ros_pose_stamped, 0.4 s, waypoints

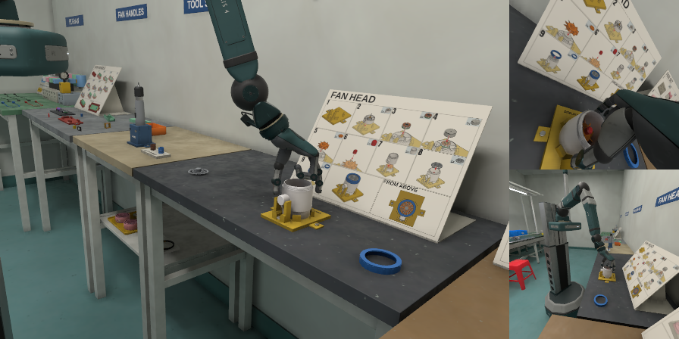R 633 -99 70, 0 -8 -100, 100 -8 1, 54, tips 15 -1 124, 15 94 125, 6 42 71. Base. Camera 321 -860 343, 26 93 -27, 97 -26 4
pose: {position: {x: 0.6330, y: -0.0995, z: 0.0703}, orientation: {x: 0.734, y: 0.678, z: -0.029, w: 0.031}}
gripper: {position: 0.0545}
thumb: {thumb_x: 0.0148, thumb_y: -0.0012, thumb_z: 0.1242}
index: {index_x: 0.0151, index_y: 0.0940, index_z: 0.1252}
middle: {middle_x: 0.0060, middle_y: 0.0425, middle_z: 0.0706}
base: {forward: 0.0000, left: 0.0000, turn_left: 0.000}

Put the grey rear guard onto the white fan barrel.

pose: {position: {x: 0.6327, y: -0.0967, z: 0.1318}, orientation: {x: 0.734, y: 0.678, z: -0.028, w: 0.030}}
gripper: {position: 0.0534}
thumb: {thumb_x: 0.0151, thumb_y: -0.0002, thumb_z: 0.1242}
index: {index_x: 0.0157, index_y: 0.0937, index_z: 0.1252}
middle: {middle_x: 0.0060, middle_y: 0.0437, middle_z: 0.0736}
